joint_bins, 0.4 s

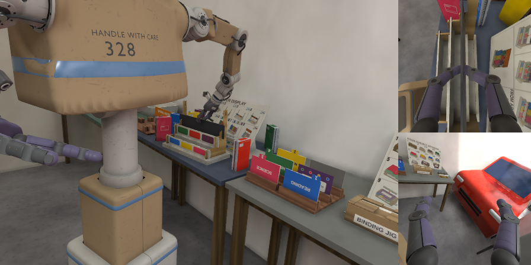R joints -46 29 43 139 -43 10 116, 305 -308 367, 81 55 -19, 58 -74 35, 126, tips 0 -74 146, 0 74 147. L joints 14 91 -120 73 -19 14 -13, -221 690 152, -58 5 -81, 12 99 -3, 0, tips 0 3 144, 0 -10 145. Torso joints 666. Base. Camera 640 -488 506, -57 77 -28, 80 60 5

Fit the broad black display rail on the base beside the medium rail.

128 128 128 127 128 128 128 255 128 128 128 128 128 128 125 121 127 123 132 129 133 0 128 128 128 128 128 128 128 128 128 128
